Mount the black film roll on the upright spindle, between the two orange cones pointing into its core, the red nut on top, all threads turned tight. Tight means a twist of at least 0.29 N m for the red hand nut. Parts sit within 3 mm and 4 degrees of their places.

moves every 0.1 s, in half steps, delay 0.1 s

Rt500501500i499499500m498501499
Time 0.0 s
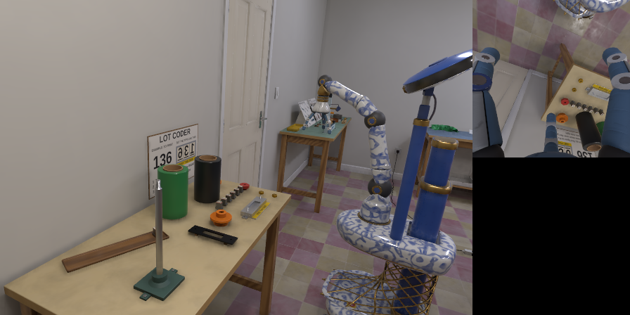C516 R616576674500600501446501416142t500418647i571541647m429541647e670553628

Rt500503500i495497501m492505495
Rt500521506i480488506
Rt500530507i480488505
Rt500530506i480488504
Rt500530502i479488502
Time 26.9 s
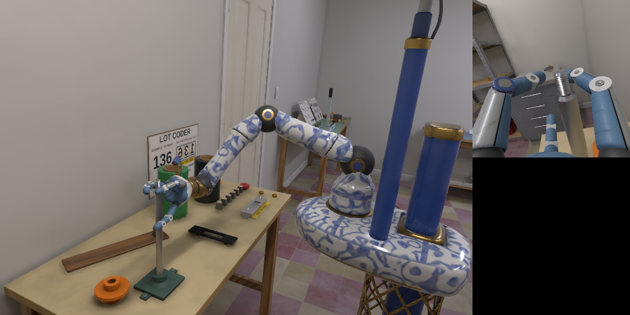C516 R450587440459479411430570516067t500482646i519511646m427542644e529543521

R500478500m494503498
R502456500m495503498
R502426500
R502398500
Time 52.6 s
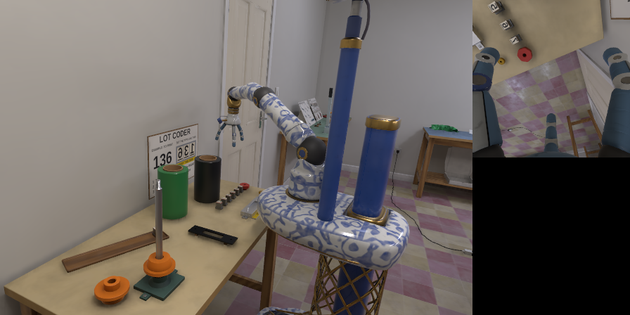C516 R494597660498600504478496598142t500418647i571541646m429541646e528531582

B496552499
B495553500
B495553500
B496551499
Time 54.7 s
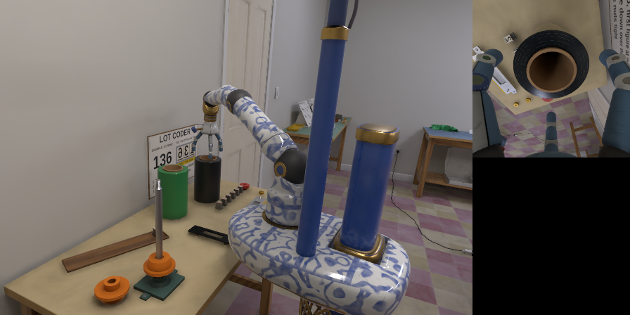C516 R471603614499600504479496598137t500423647i566538646m434538647e504532537

R500546502i495497500m504497500
R500542500t500503500m505497500
R500530502t500503500i496498500m504497500
R500520502t500503500i500500501m504498500
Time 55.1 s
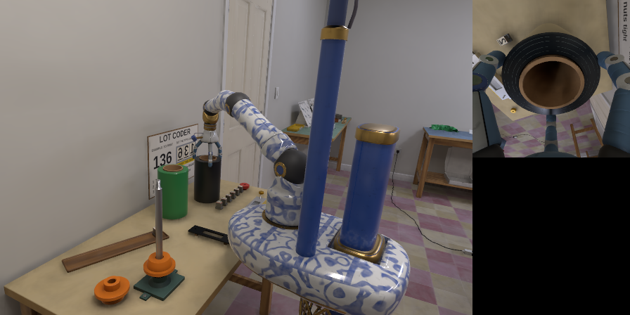C516 R471612615498600504479496598129t500426647i563536646m439535646e503535538

R500510500t500505501i491495502m508496502
Rt500520503i473484502m526485502
Rt500534502i455474497m542475497
Rt500538500i451471493m548472493
Rt500538500
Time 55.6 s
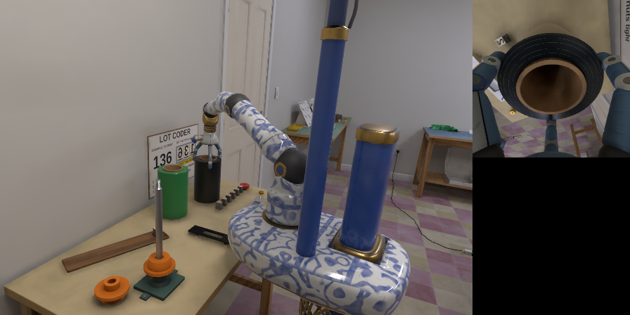C516 R471613615499600504479496598124t500429647i560535647m441535647e502535538

hold
R500498500
R500484500
R500464500
R500432498502498502500
R503402492
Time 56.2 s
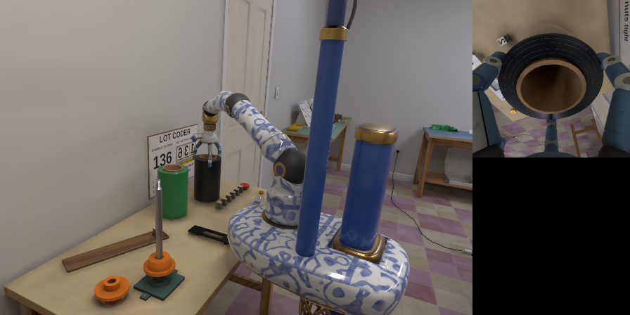C516 R471608615498600504478496598124t500429647i560535647m441535647e503533537

R502376484
R499374478
R498382469
R499390460500498500500
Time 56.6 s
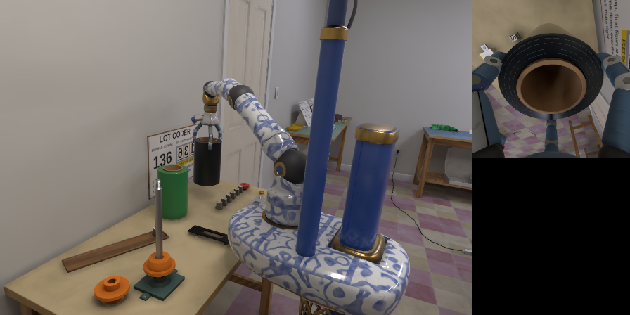C516 R470584611498600504478495597124t500429647i560535647m441535647e506525533

R498394451500494500500
R497400443498492500500
R496408435498490500500
R495412427500488500500
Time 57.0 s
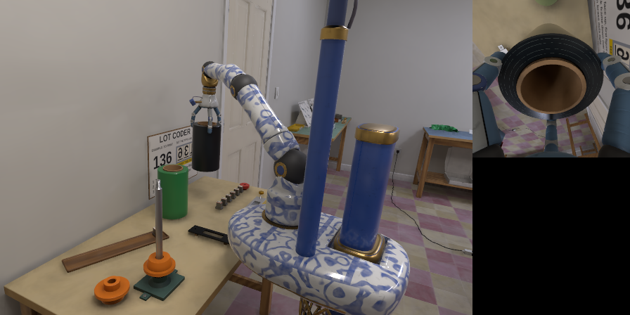C516 R469564599498600504473496596124t500429647i560535647m441535647e508515525

R495418421500486500500
R494424417498484500500
R492430412498482500500
R493434407498482500500
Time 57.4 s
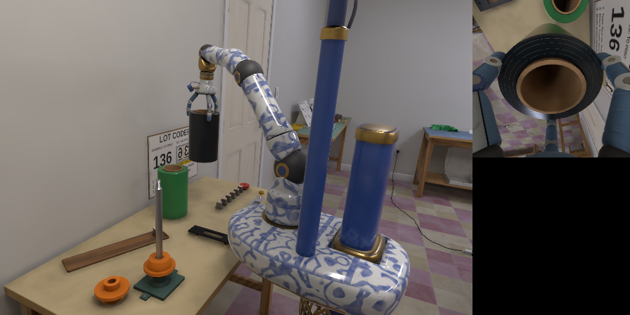C516 R467549581497600504461496592124t500429647i560535647m441535647e512504511

R493440405500482500500
R491444404500480500500
R492450402498480500500
R492454400498480500500
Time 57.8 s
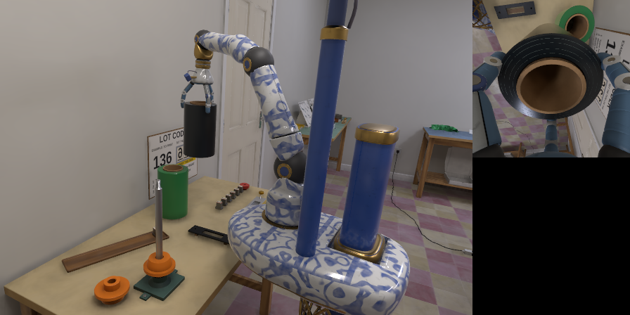C516 R465539560497600504448495585124t500429647i560535647m441535647e519495497

R492456398498478500500
R490458398498478500500
R490462396498478500500
R490464398498478500500
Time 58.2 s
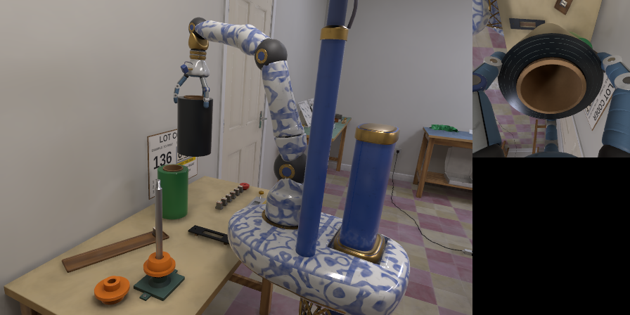C516 R462532538497600503434496575124t500429647i560535647m441535647e527491487

R490466398498478500500
R490468398498478500500
R490470396498476500500
R490472396500476500500
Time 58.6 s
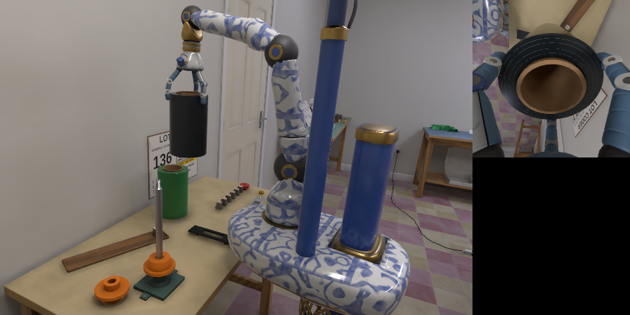C516 R459527515497600502422496563124t500429647i560535647m441535647e533489481

R488474396500478500500
R488476396498478500500
R488478398498476500500
R488478398498478502500
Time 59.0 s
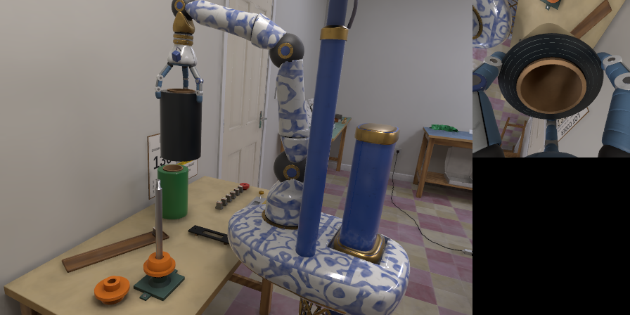C516 R456524492497600502412496548124t500429647i560535647m441535647e535488478

R488482396498478502500
R490484396498478500500
R488486398498480500500
R488490400498482500500
